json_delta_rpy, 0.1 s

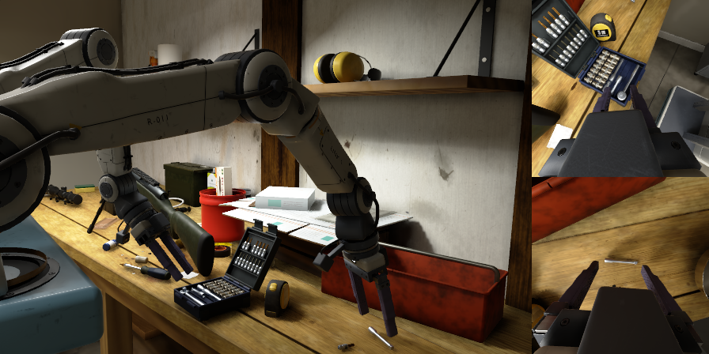R 895 -126 46, 27 -7 -96, -28 -96 0, 80. L 676 234 74, 37 -56 -74, -83 -56 0, 35. Camera 260 -639 426, 59 80 -15, 81 -59 1

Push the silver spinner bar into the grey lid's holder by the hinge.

{"right": {"position": {"x": 1.8, "y": -0.5, "z": -6.9}, "rotation": {"roll": 0.0, "pitch": 0.1, "yaw": -0.4}}, "left": {"position": {"x": 0.1, "y": -0.1, "z": -5.3}}}
